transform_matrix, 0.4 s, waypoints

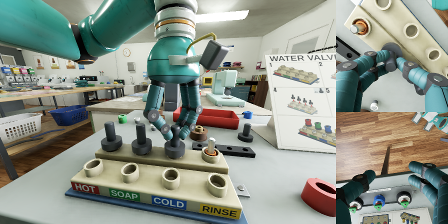R 360 -292 242, 1 0 -100, -52 86 0, 49, tips 0 -34 146, 12 33 147, -12 33 147. L 311 200 94, 0 -1 -100, -98 21 0, 6, tips 0 13 145, 12 -11 146, -12 -9 146. Base. Camera 172 68 186, 66 70 -28, 73 -68 0
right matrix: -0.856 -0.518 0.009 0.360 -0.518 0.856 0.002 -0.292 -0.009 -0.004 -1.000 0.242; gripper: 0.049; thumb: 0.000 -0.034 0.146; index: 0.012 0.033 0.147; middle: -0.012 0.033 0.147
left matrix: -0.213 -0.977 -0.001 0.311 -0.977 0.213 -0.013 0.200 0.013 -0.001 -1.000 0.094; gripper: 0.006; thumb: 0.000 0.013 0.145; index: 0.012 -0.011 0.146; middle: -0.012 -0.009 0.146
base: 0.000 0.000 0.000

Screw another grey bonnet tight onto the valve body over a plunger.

right matrix: -0.856 -0.518 0.009 0.361 -0.518 0.856 0.001 -0.292 -0.009 -0.004 -1.000 0.242; gripper: 0.050; thumb: 0.000 -0.035 0.146
left matrix: -0.859 -0.511 -0.002 0.313 -0.511 0.859 -0.008 0.202 0.005 -0.006 -1.000 0.094; gripper: 0.000; thumb: 0.000 -0.001 0.139; index: 0.012 -0.002 0.142; middle: -0.012 -0.003 0.143
